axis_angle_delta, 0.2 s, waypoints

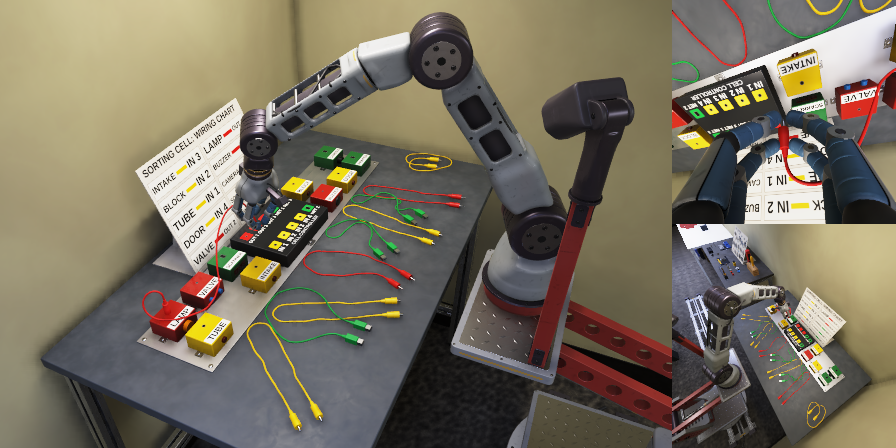R 895 159 170, 23 -14 -96, 30 95 -7, 4, tips 18 -10 147, 18 10 147, -18 13 147, -18 -12 147. Base. Camera 270 1028 930, 35 -72 -60, -91 -42 -2

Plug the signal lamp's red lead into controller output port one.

position: 3.8 -3.5 -0.7; rotation: -0.07 -0.95 -0.32 12.6; gripper: 0.5; index: 0.0 0.0 0.0; middle: 0.0 -1.6 -0.6; ring: 0.0 1.5 -0.6
base: 0.0 0.0 0.0
